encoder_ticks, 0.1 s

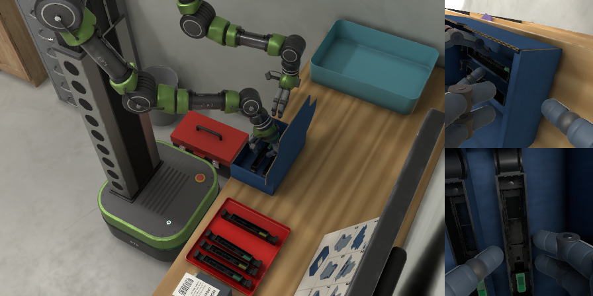R joints -32 15 68 -23 -55 -137, 531 31 42, -8 0 -100, -100 3 8, 26, tips 0 -22 145, 12 21 147, -12 21 147. L joints 9 8 83 5 -91 -92, 518 178 89, 8 -70 -71, -8 70 -71, 39, tips 0 29 145, 12 -28 146, -12 -28 147. Torso joints 759. Base. Camera 1010 -932 1522, -33 49 -80, 86 50 -5
1679,2220,2824,1786,1421,485,26,0,-22,145,12,21,147,-12,21,147,2145,2134,2989,2104,1018,1000,39,0,29,145,12,-28,146,-12,-28,147,759,0,0,2048

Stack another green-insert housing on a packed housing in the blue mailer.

1707,2211,2895,1733,1317,527,27,0,-23,145,12,21,147,-12,21,147,2145,2132,2992,2104,1020,1001,40,0,29,145,12,-27,146,-12,-28,147,759,0,0,2048
